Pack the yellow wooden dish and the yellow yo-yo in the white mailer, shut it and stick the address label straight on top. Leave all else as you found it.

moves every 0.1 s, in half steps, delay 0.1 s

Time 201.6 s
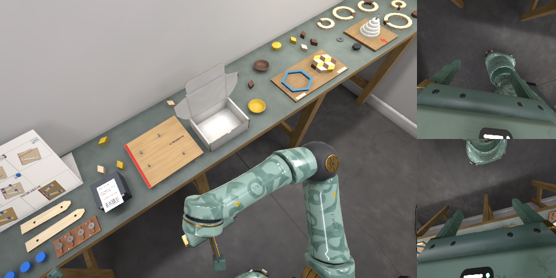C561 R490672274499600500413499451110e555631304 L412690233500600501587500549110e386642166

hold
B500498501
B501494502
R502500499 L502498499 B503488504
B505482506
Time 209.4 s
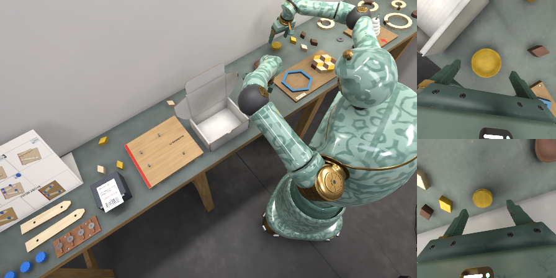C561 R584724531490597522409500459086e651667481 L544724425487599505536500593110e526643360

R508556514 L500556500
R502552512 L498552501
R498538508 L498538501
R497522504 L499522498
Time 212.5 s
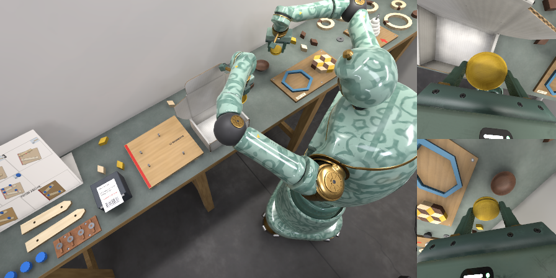C561 R571706486507597523404500529054e641656479 L518701411492599511581500558082e507641335

R476478413500538500500 L486496491501508502500
R478480417500534500500
R482484433498528501500
R487488450498520501500 L502498499
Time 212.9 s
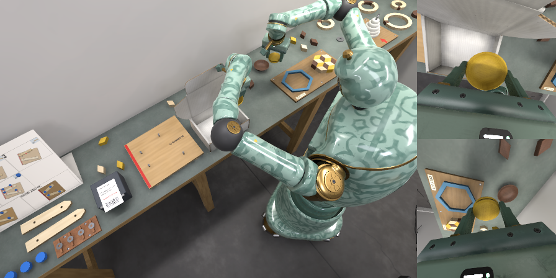C561 R566702469513597521415500552054e630652477 L515701410492599512585500553082e505643332

R493494474499512498500
R500496491
R502498499500500500500
hold
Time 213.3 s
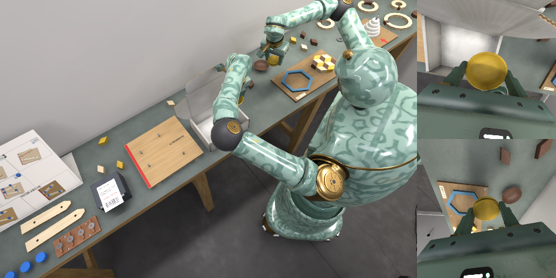C561 R565701464515597520419501559054e625651476 L515701410492599512584500554082e505643332

hold
hold
B500502498
B499509494
B498518488
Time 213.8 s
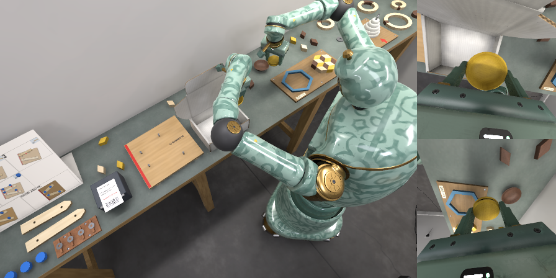C561 R565701464514597520419500559054e626651476 L515701410492599512585500553082e505643332

B497528481
B496537475
B496545470
B496551466
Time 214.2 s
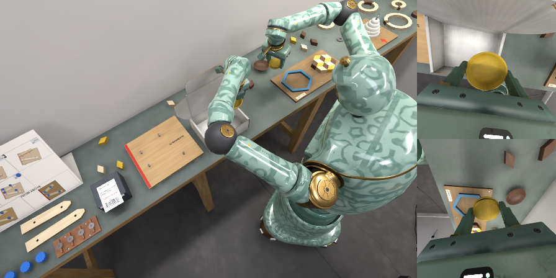C561 R566701458515597519422500563054e627651466 L513701406493599512587500549082e499643329

B495557462
B495561459
B495562459
B495563458
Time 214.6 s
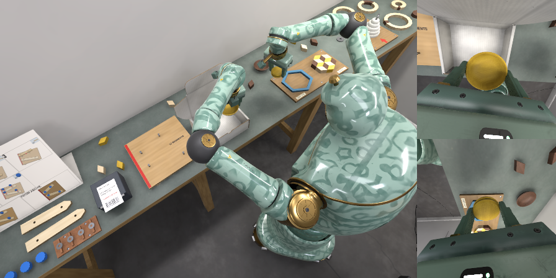C561 R566701444517597517429500570054e628651446 L508701398494599513592500540082e486643323

B495561458
B496558460
B496553464
B496547469
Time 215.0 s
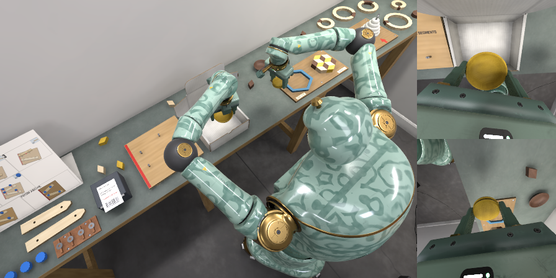C561 R565701428519597515438500578054e627651423 L502701390496599514596500528082e471643318

B496541473
B496532479
B497523484
B499512491
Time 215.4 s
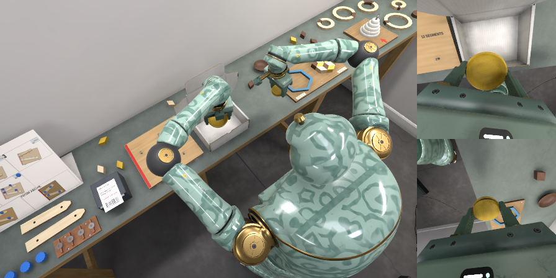C561 R563701418521597514445500583054e624651408 L497701384497599514598500520082e461643315

L503500501
hold
hold
hold
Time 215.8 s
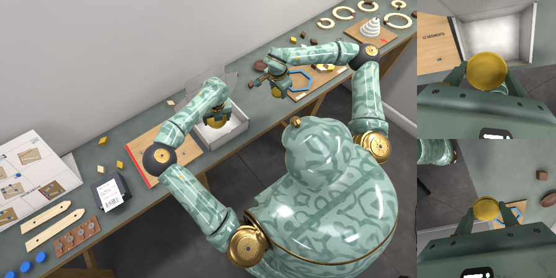C561 R563701416521597513446500584054e624651405 L497701384497599514598500519082e459643315

hold
hold
hold
L494508514
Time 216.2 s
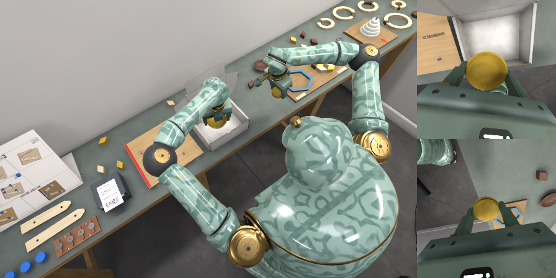C561 R563701416521597513446500584054e624651405 L497701384497599514598500519082e459643315

L484520534
L476536553
L473546564
L477564555
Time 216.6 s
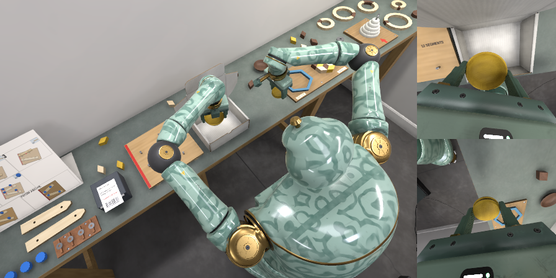C561 R563701416521597513446500584054e624651405 L493706392498599514598500519082e460647319

L484578538
L492586518
L496588505
L499578498500500500500
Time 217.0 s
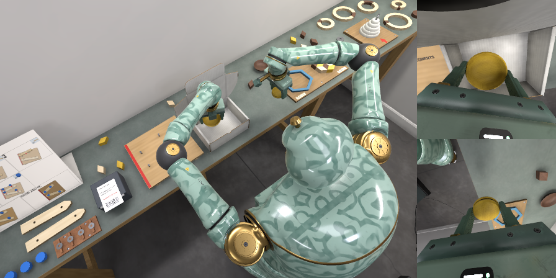C561 R563701416521597513446500584054e624651405 L490722399497599514598500519082e463658325

L501564497
L502548499
L502536499500500500513
L501518497
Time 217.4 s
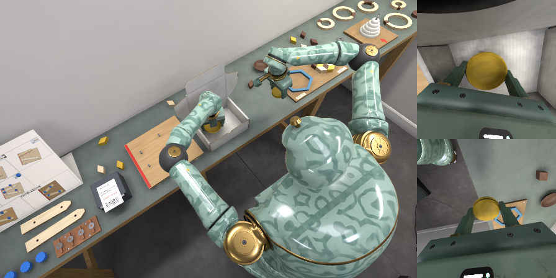C561 R563701416521597513446500584054e624651405 L490735399498599514598500519082e462667327

hold
L500498500
hold
L502500499
hold
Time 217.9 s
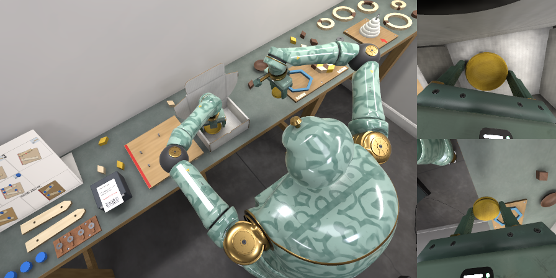C561 R563701416521597513446500584054e624651405 L490737399498599514598500519095e462668327

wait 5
L501496497
hold
hold
L500500500
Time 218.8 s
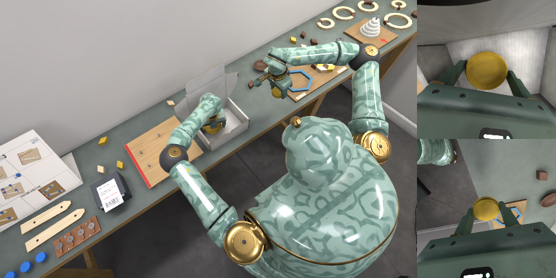C561 R563701416521597513446500584054e624651405 L490736399498599514598500519095e462668327

L500496500
L501478497
L503452496
L504426495
R496498497 L502406492500500500496e499442485
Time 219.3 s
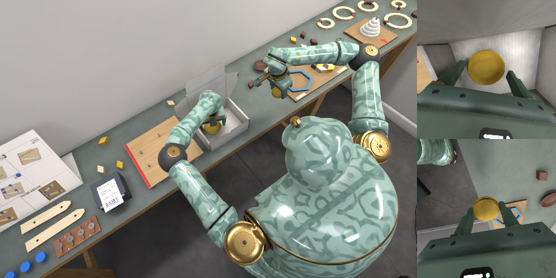C561 R563701416521597513446500584054e624651405 L491730399498599514598500519095e462666326

R481502494 L492400486504504500500e489440476
R458506489 L481400481512510501489e474446460
R431510482 L464418472518516499500e452466440
R413512478 L451436463522520499491e435486421
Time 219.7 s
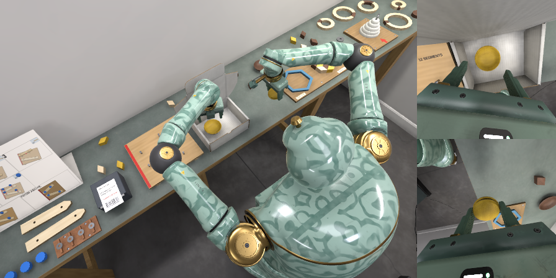C561 R557702415521597513446500584054e620651406 L488710396498598519599499514082e459654321

R404514477 L442452459526524497500e428502409
R402516478 L442458461526524497491e436512410
R402516478 L444458460527524499500
R401516476 L446460459527524499492
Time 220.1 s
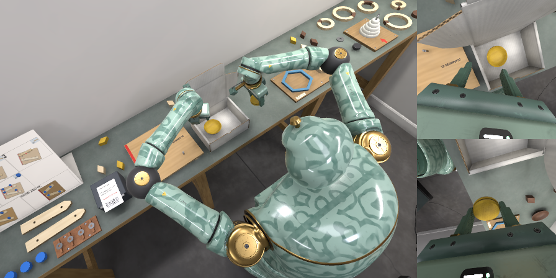C561 R538705410521597513446501584054e601652406 L477700388504593537600497497064e446653304

R401516476 L444460460527524499500
R404522477 L444462464526524497494
R420544482 L449466477523526497500
R443564487 L455474492522528495497
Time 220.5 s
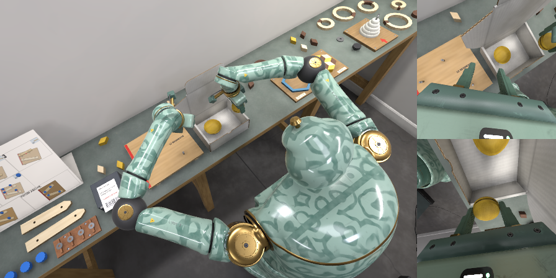C561 R517710406521597513446501584054e580655400 L465692380513584553598498479050e437659285

R469582494 L460482510520530496500
R487588498 L462488523520530494500
R499582498e499560507 L466492530519528492500
R502568499 L470494532517528493497
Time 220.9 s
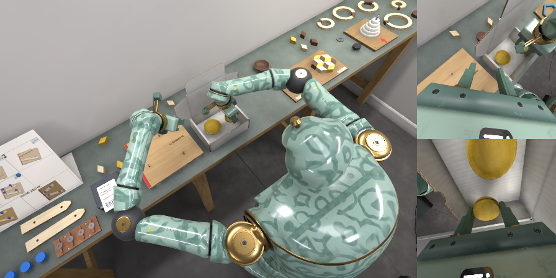C561 R511726404521597513446500584054e572665398 L457688383528575560591499459047e434666279

R503550501 L476494527513522495500
R502534499501500502510 L483496518510516497500
R502518499 L493498508505508497500
hold
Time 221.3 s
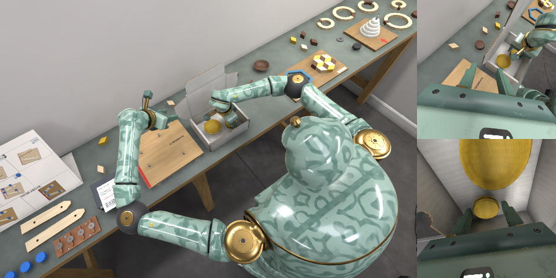C561 R512736405520597514446500584064e572673399 L452687388540568561584500446044e435670284

hold
hold
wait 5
R503476496
R504450495
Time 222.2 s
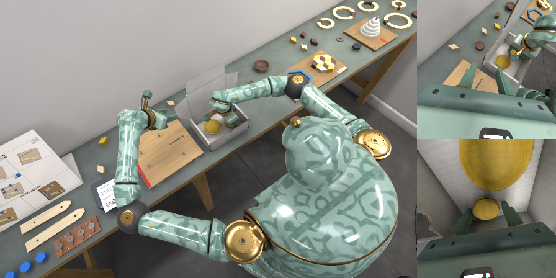C561 R512737405520597514446499584064e572674399 L452687388540568561584500445044e435671284

R504422495
R506406494498500501500
R512396501497502506500
R521402509493506513496
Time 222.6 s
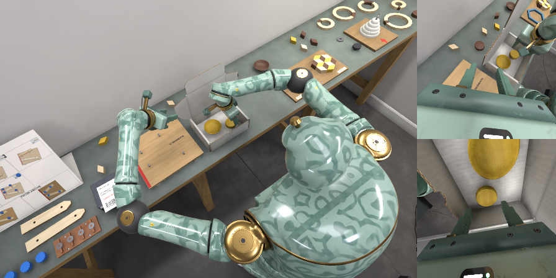C561 R512723404520597513446499584064e574664399 L452687388540568561584500445044e435671284

R529420521489510522500
R536440528486512528500e577500534
R538456532485512531500e584518534
R537462535485512531495
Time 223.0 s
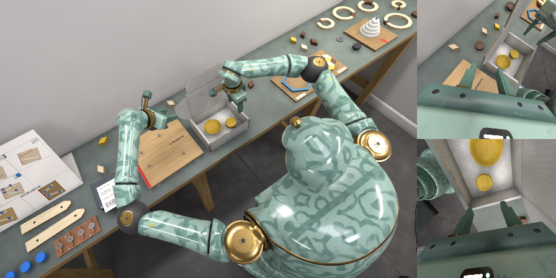C561 R518706407506600506451498587060e587658403 L452687388540568561584500445044e435671284

R537462535485512531500
R536464533485512531497
R536464533485514531500
R534462534485514531500
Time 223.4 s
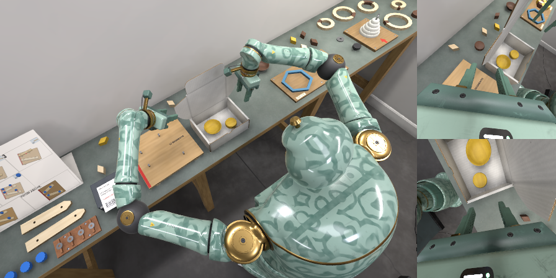C561 R524699414486599496458497591052e604663408 L452687388540568561584500445044e435671284

R528464535485512531500
R519468535487512532496
R510472536488512533500
R504474537490512532500
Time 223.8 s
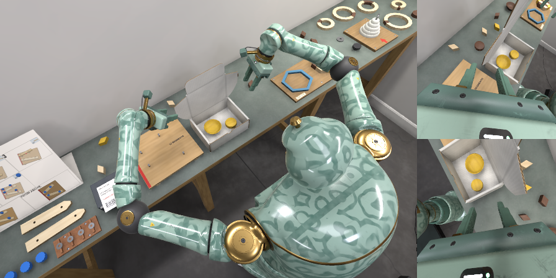C561 R531691422461591488468499595048e617668409 L452687388540568561584500445044e435671284

R496478539490512532500
R489482538491514534496
R485484535493514533500
R486484533494512531500
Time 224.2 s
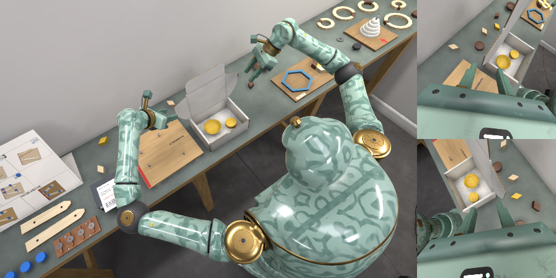C561 R530686430439578486477499597044e623674409 L452687388540568561584500445044e435671284

R489486526494508523500
R493490522496506518500
R495494512497504511500
hold
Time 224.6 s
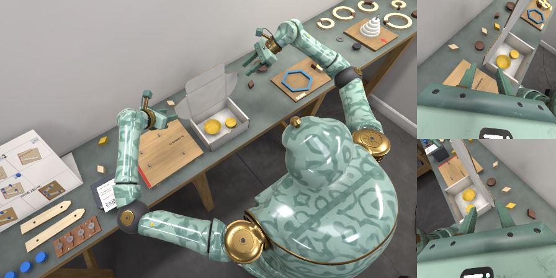C561 R528684436427567488483500599044e624680409 L452687388540568561584500446044e435671284

hold
R501498497
hold
hold
R501498497
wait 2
R501500497
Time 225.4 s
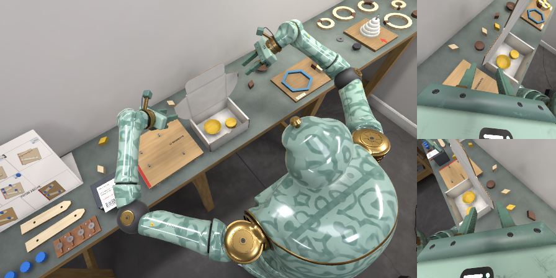C561 R527683437424564488485500599044e624680409 L452687388540568561584500445044e435671284

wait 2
R492514498503500501500 L511508512
R482530496 L520516525
R470538495 L525528534
R464536497 L524532532
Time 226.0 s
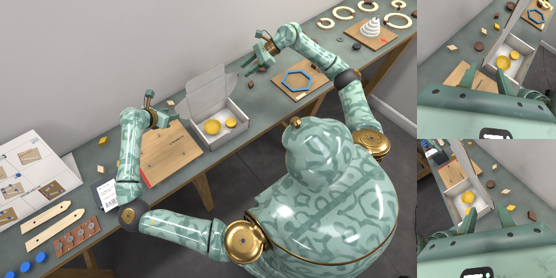C561 R526686436424564489485499599044e624682409 L454689390540568561584500445044e435672287

R460532494 L523534531
R466528491501502502475 L520530525501500502476
R482518487501504502500 L517518511501496502500
R500504484500508500470 L516506496500492500474e496494488
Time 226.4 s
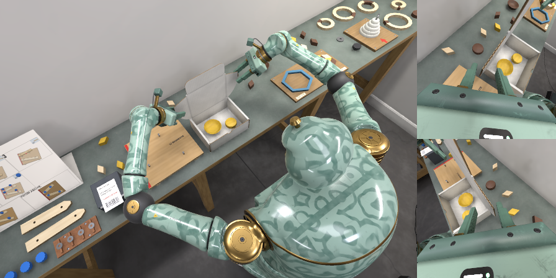C561 R518694435424564489485499599030e619686409 L459696397540568561584500445026e437675292

R507498480500512500500 L517498484500488500500
R508498482500516500500 L514498483500484500500
R505498484500526500500 L514498488500476500500
R503498485500534500500 L514498492500468500500
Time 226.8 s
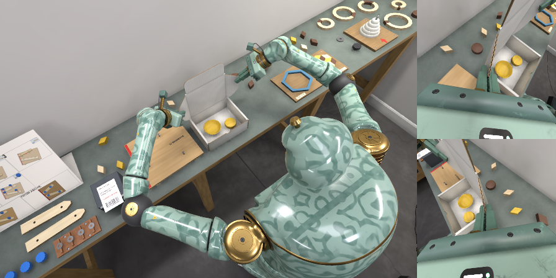C561 R518695431423564495492499600002e622687408 L462697396535568564588500452002e436673289

R500500484500540500500e512510496 L515498494498462501500
R499500485500540500500 L515498494498460501500
R497500486500540500500 L515498494500462500500
R495500487500538500500 L514498497500464500500
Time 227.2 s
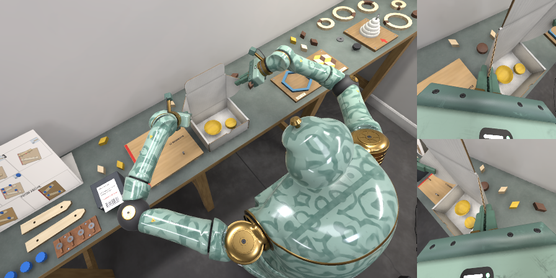C561 R518694429424564513516499599002e625689408 L464697395520568571596500473002e435669286

R495500487500538500500 L515498499499462498500
R495500487500540500500 L516498500499462498500
R495500487500538500500 L516498500500462500500e513470529
R493500488498534501511 L514498501500464500500
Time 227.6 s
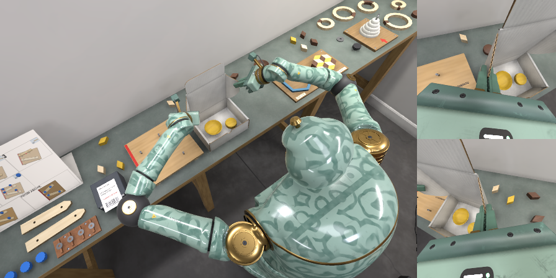C561 R517694426432563536546499589002e622688408 L468697394497568573600500503002e437665289

R491500487497520499500 L514496501499462498500
R488500482496504497510 L518498504499462498500
R487498480499490498500 L519498506499462498500
R486498478500482500510 L519498506500462500500
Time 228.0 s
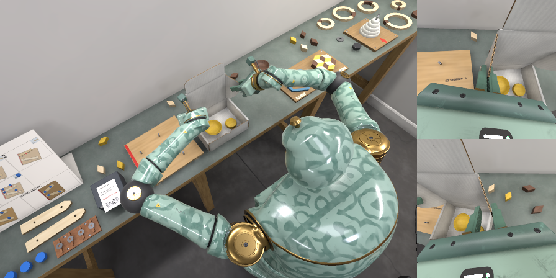C561 R515695423438564546560500580023e616685409 L470697394477568570595500531002e441659297

R486500478500476500500 L518498504500462500500
R484500479500472500510 L516498505502466499500
R486498478500470500500 L514500501505478502500
R490500478500470500505 L512504493512494505500
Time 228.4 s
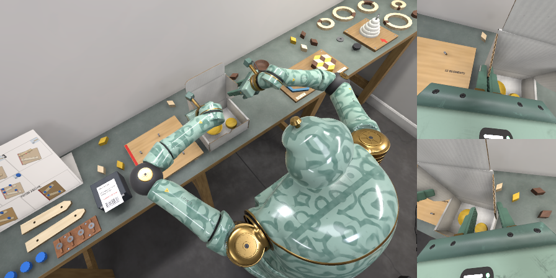C561 R513695419433564536547500588044e616687409 L473697396459568561583501555002e448653307

R505506470501470502500 L515508485519500510500
R518512461500472504505 L516514480524502515500
R526518459500474504500 L518518479527502517500
R524520460500476504504 L517520477529502521500
